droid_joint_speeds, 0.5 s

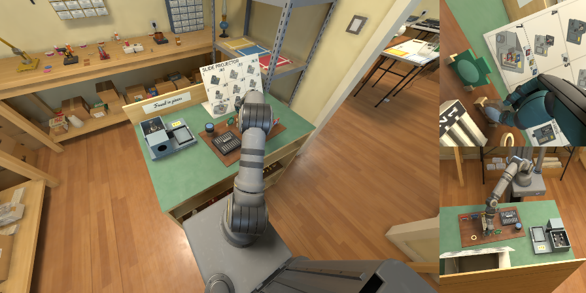R joints 36 43 -5 76 39 26 -81, 552 -350 64, 4 -34 -94, 99 10 0, 6, tips 13 29 105, 20 47 106, 5 48 106. Torso joints 536. Base. Camera 5 120 641, 53 -31 -79, -51 -86 0

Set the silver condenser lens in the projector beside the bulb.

[-0.03, -0.04, -0.05, -0.04, -0.04, 0.08, 0.07, 1.00, 0.001, 0.014, -0.004, -0.002, 0.001, -0.001, 0.000, -0.006, -0.001, 0.000, 0.000, 0.000, 0.000]
